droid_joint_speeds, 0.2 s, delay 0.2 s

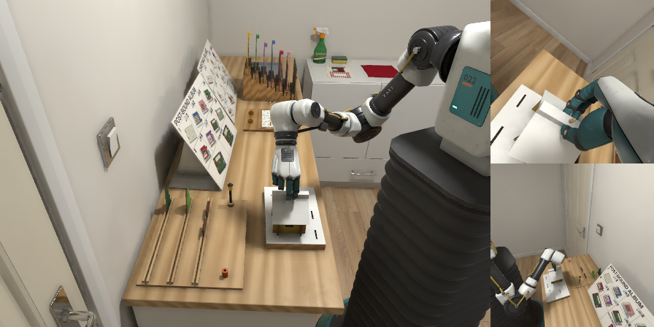R joints 1 29 124 62 -93 -39, 367 -217 148, -2 2 -100, 41 91 1, 11, tips 15 32 124, 23 58 125, 6 58 125, -10 42 56, -22 42 51. Torso joints 457. Base. Camera 793 474 810, -31 -76 -57, -92 38 0

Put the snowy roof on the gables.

[-0.02, -0.03, -0.04, -0.03, 0.02, -0.05, 1.00, 0.000, 0.000, 0.000, 0.000, 0.000, 0.000, 0.000, 0.000, 0.000, 0.000, 0.000, 0.000, 0.000, 0.000, 0.000, 0.000, 0.000, 0.000, 0.00]
